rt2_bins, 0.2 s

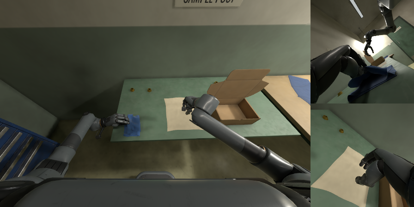R 496 -195 156, 1 2 -100, 100 1 1, 36, tips 17 21 123, 26 73 124, 6 73 125, -15 74 120. L 455 191 57, 13 -87 -48, -6 47 -88, 0, tips 16 -37 124, 24 -54 125, 6 -51 126, -13 -48 121. Base. Head 0 52. Camera 125 0 691, 61 0 -79, 0 -100 0

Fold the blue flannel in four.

0 128 128 128 128 128 128 158 128 128 128 128 128 128 128 128 128 128 128 128 128 128 128 128 128 128 255 125 155 139 130 108 134 128 111 132 127 118 128 128 128 128 128 128
